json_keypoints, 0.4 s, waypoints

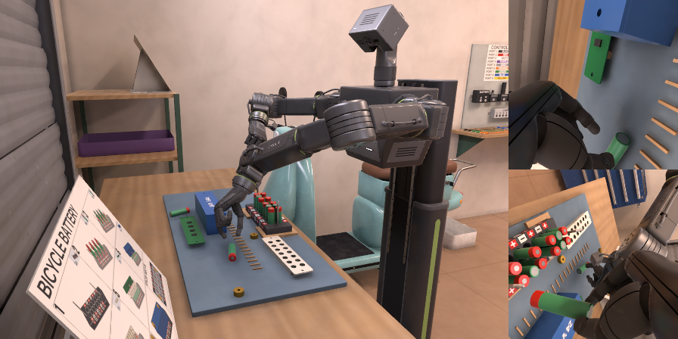R 461 -97 196, 52 3 -85, -5 100 0, 6, tips 13 26 104, 13 51 105, 6 38 53, -9 36 47, -18 35 43. L 585 139 57, 0 52 -85, -96 23 14, 13, tips 12 -21 104, 13 -57 106, 5 -36 62, -8 -34 55, -18 -33 50. Base. Camera 791 997 461, -29 -92 -26, -95 30 -1
{"right": {"points": [398.9, -99.9, 298.4, 462.1, -109.7, 196.1, 460.7, -83.9, 196.0], "thumb": [13.1, 26.1, 104.3], "index": [12.9, 51.1, 105.4], "middle": [5.5, 37.9, 53.1], "ring": [-8.7, 35.6, 46.8], "little": [-18.2, 34.8, 43.1]}, "left": {"points": [585.7, 76.4, 159.0, 569.3, 142.5, 58.9, 600.9, 135.1, 54.2], "thumb": [12.4, -21.4, 104.4], "index": [12.8, -57.3, 105.6], "middle": [5.5, -36.2, 62.1], "ring": [-8.1, -33.8, 55.1], "little": [-18.3, -32.8, 49.6]}, "base": [0.0, 0.0, 0.000]}

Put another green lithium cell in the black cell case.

{"right": {"points": [359.3, -99.3, 270.9, 437.4, -64.7, 186.0, 427.3, -47.4, 186.1], "thumb": [14.7, 42.7, 99.0], "index": [15.6, 33.2, 98.5], "middle": [5.5, 37.9, 53.0], "ring": [-8.0, 34.9, 47.1], "little": [-17.7, 34.0, 43.8]}, "left": {"points": [585.4, 76.4, 159.3, 569.1, 142.5, 59.1, 600.7, 135.0, 54.5], "thumb": [13.1, -20.9, 104.4], "index": [12.7, -57.1, 105.5], "middle": [5.4, -36.2, 61.6], "ring": [-8.1, -33.8, 55.2], "little": [-18.1, -32.8, 49.0]}, "base": [0.1, -0.3, 0.000]}
